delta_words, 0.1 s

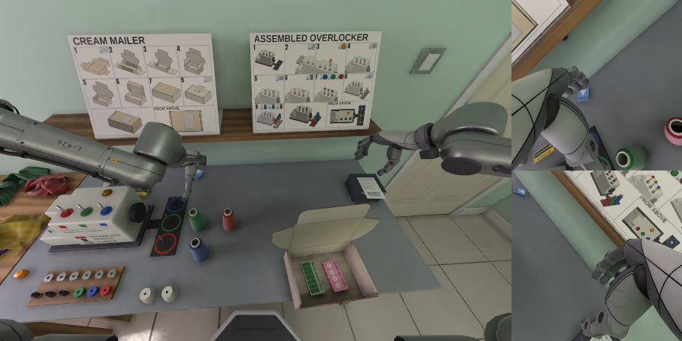R 361 395 411, -4 100 6, -47 -7 88, 60, tips 12 13 134, 25 89 135, 7 89 136, -11 90 131. L -198 458 387, -3 99 -15, 0 -15 -99, 104, tips 6 33 119, 25 -138 117, 7 -138 117, -12 -138 114. Base. Head 0 46. Camera 1449, 0 72 69, 100 0 0

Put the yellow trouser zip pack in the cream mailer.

R right 0 tipaway 0 open 1t500500500i500500500m500500500r500500500 L left 17 down 33 away 12 tipaway 5 ccw 18 tipleft 1t499495503i500504502m500502501r500502503 B500500500
